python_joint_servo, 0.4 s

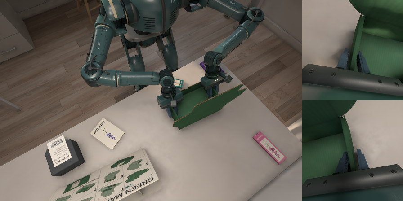R joints 85 35 -93 104 -122 76 72, 534 -115 36, 47 1 -88, 4 -100 1, 24. L joints 83 35 -91 106 -124 79 77, 525 120 34, 47 2 -88, 4 -100 0, 24. Torso joints 275. Base. Camera 774 -314 836, -39 15 -91, 39 92 -2
right.servo_j([1.478, 0.612, -1.617, 1.823, -2.137, 1.325, 1.256])
right.gripper.move(0.024)
left.servo_j([1.453, 0.617, -1.597, 1.858, -2.172, 1.386, 1.348])
left.gripper.move(0.024)
torso.move(0.275)
base.move(0.000, 0.000, 0.000)

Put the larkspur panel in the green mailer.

right.servo_j([1.582, 0.683, -1.529, 1.873, -1.973, 1.424, 1.149])
right.gripper.move(0.029)
left.servo_j([1.571, 0.684, -1.486, 1.921, -1.961, 1.521, 1.265])
